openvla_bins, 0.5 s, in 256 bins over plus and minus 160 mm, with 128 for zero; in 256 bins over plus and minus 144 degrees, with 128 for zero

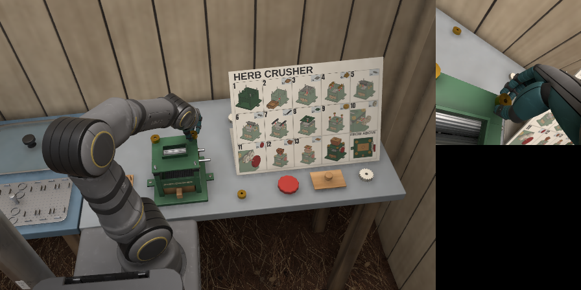R -70 -30 1121, 5 66 75, 29 -72 62, 17, tips 13 25 104, 19 54 105, 4 55 105. Base. Camera 956, -5 -66 -75

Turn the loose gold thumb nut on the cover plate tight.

128 128 130 131 159 163 6 128 128 128 128 128 128 128 128 128 128 128 128
